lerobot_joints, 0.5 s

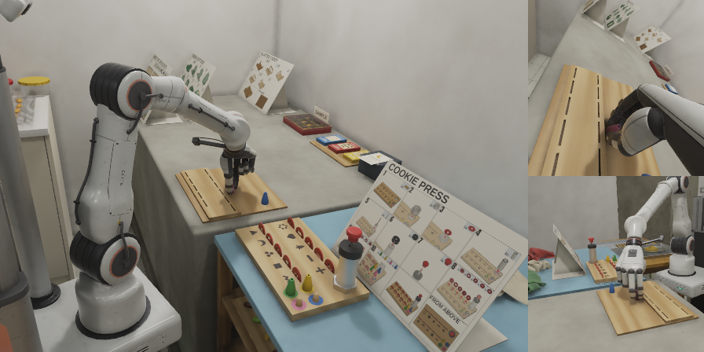R joints -16 7 114 27 35 -66, 579 236 853, 0 1 -100, 70 71 1, 11, tips 22 49 176, 33 81 177, 9 83 177, -14 58 85, -30 57 77. Torso joints 356. Base. Camera -196 -792 1520, 60 67 -44, 76 -65 6
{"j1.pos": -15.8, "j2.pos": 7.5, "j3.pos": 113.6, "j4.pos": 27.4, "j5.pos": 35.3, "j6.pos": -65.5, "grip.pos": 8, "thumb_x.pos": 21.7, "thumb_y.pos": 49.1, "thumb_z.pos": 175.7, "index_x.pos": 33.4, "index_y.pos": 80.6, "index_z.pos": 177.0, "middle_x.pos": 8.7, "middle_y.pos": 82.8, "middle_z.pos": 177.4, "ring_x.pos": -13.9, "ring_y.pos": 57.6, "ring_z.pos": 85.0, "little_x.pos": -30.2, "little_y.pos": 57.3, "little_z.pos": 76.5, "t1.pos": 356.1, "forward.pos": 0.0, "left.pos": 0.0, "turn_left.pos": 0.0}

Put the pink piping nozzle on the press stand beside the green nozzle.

{"j1.pos": -15.7, "j2.pos": 5.6, "j3.pos": 111.7, "j4.pos": 22.8, "j5.pos": 39.1, "j6.pos": -62.4, "grip.pos": 0, "thumb_x.pos": 23.9, "thumb_y.pos": 71.2, "thumb_z.pos": 167.8, "index_x.pos": 31.7, "index_y.pos": 71.5, "index_z.pos": 173.8, "middle_x.pos": 8.0, "middle_y.pos": 72.0, "middle_z.pos": 172.8, "ring_x.pos": -13.9, "ring_y.pos": 58.7, "ring_z.pos": 80.4, "little_x.pos": -30.3, "little_y.pos": 58.5, "little_z.pos": 73.0, "t1.pos": 356.0, "forward.pos": 0.1, "left.pos": 0.0, "turn_left.pos": 0.0}
